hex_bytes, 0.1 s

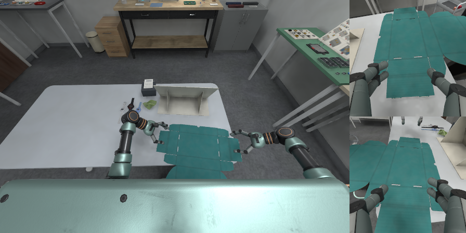R 359 675 246, -78 61 9, 3 -10 99, 80, tips 0 -49 146, 12 48 147, -12 48 147. L -66 676 295, 69 72 -8, -21 9 -97, 79, tips 0 49 146, 12 -47 147, -12 -47 147. Base. Head 0 57. Camera 790, 0 84 54, 100 0 0

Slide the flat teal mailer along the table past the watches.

7B27F583E8008008005E18008008008008008008008008007B380B84F8008008005E9800800800800800800800800800800800800800800
